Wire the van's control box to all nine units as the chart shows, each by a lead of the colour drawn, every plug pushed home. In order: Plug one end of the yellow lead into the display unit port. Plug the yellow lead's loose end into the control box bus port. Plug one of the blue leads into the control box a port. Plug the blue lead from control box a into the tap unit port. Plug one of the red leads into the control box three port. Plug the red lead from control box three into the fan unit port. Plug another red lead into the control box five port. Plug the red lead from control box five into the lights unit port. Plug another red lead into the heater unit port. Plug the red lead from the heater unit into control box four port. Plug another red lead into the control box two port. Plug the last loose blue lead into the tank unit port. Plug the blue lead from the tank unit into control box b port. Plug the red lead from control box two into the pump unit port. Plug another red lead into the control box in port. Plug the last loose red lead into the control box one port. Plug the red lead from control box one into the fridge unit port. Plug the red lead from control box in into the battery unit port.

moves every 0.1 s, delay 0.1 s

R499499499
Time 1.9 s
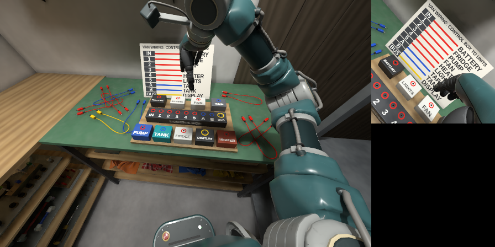C549 R501552348500600500480500598096t515488623i521606624m504606625r487607622l472604602e572553321 E489549

Rm500498500
Ri498500500m500481499r500489501l500498501
R499500498i496500500m500456485r500458494l502476507
Ri495500500m502445462r502437467l506446496
Rm502459456r503449447l507439468
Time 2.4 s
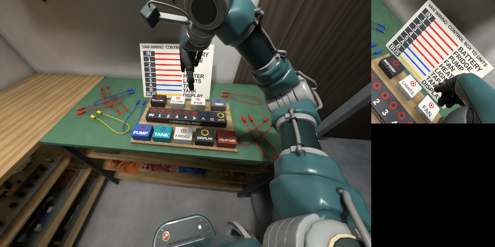C549 R501552348500600499480500598086t515488623i518605624m504573618r487578620l473590608e572553321 E489549

Ri498500500m502482469r502476456l505461455
Rr501496479l501489465
Rm500499493l500501483
Rr500500498
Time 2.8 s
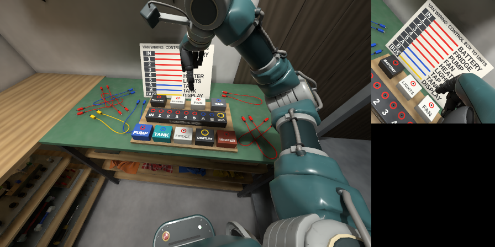C549 R501552348500600499480500598072t515488623i516605624m506544579r490539570l478539564e572553321 E489549

R499498499r500501496l501500497
R499494499e501496500
R499489499r500500498e501491500
R499485498r500500499e502485499
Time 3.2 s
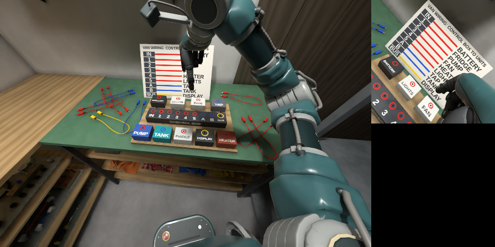C549 R501552348500600499480500598072t515488623i516605624m506544575r490540567l479539560e572554321 E489549

R499480498e502480499
R499475499e500478500
R499474499e500477500
R499475498e500478500
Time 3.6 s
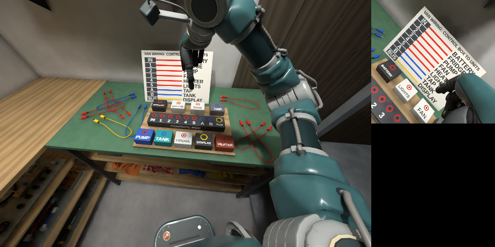C549 R501551348500600499480500598072t515488623i516605624m506543575r490540566l479539560e572554321 E489549

R499478498e501480500
R499478499e501480500
R499478499e501479500
R499478498e501478500
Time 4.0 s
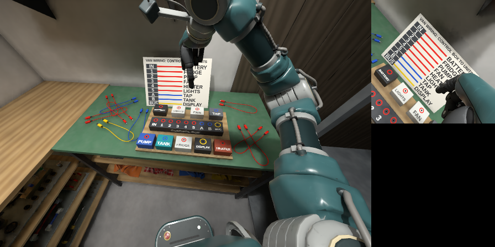C549 R501550348500600499480500598072t515488623i516605624m506543575r490540566l479539560e571554321 E489549

R499478498e501478500
R499476499e501478500
R499476499e501478500
R499477498e501478500
